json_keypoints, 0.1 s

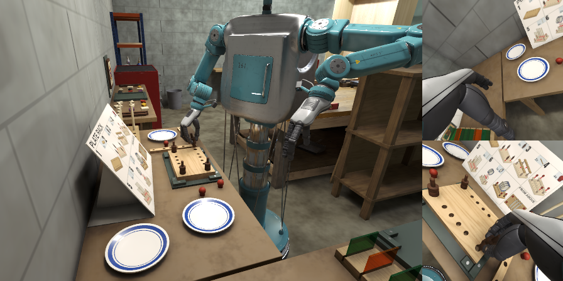R 315 -153 85, -12 15 -98, 96 -25 -15, 13, tips 15 33 124, 24 60 126, 6 61 125. L 401 369 243, 0 0 -100, -100 0 0, 96, tips 15 12 123, 21 -106 124, 4 -106 125. Base. Camera 1000 613 516, -67 -63 -39, -69 72 1
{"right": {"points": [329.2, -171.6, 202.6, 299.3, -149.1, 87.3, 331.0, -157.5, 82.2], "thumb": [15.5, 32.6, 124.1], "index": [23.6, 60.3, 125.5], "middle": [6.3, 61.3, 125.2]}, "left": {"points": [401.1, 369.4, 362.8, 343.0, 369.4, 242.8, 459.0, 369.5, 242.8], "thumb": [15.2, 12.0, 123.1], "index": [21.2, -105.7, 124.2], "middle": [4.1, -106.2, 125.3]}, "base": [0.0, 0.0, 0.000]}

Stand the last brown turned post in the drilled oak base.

{"right": {"points": [325.4, -169.4, 197.5, 302.8, -147.6, 81.3, 321.9, -152.6, 78.3], "thumb": [16.4, 45.1, 120.1], "index": [22.3, 53.9, 123.4], "middle": [6.1, 55.8, 123.1]}}
